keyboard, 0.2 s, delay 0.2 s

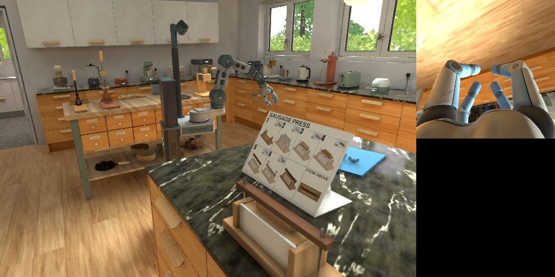R 508 454 2242, 50 85 16, 54 -45 71, 38, tips 0 -29 157, 29 0 157, 0 28 157, -29 0 157. Base. Camera 553, -1 32 95, 100 3 0

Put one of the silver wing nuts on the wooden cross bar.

> w1 B 16 0 -1.2
